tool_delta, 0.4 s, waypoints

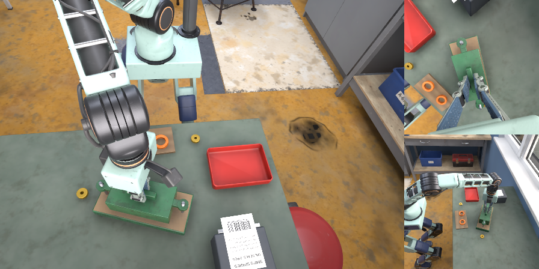R -87 548 199, -1 100 0, -21 0 -98, 13. Base. Camera 660, 7 84 54, 100 -9 0

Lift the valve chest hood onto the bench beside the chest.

R494502433499501501487 B500500500
